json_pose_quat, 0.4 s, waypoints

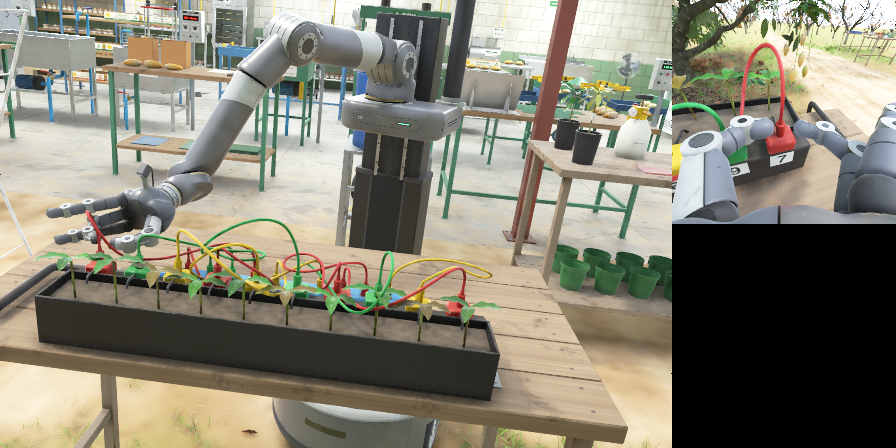R 893 -241 135, 98 3 -21, 3 -100 0, 24, tips 0 -25 157, 30 125 157, 0 23 160, -30 125 157. Base. Camera 1640 534 572, -87 -36 -34, -41 91 9
{"arm": {"position": [0.893, -0.241, 0.135], "rotation": [0.010, -0.778, -0.011, -0.628], "gripper": 0.024, "thumb": [0.000, -0.025, 0.157], "index": [0.030, 0.125, 0.157], "middle": [0.000, 0.023, 0.160], "ring": [-0.030, 0.125, 0.157]}, "base": [0.000, 0.000, 0.000]}

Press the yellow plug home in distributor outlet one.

{"arm": {"position": [0.778, -0.251, 0.181], "rotation": [-0.039, -0.777, 0.048, -0.626], "ring": [-0.030, 0.125, 0.156]}}
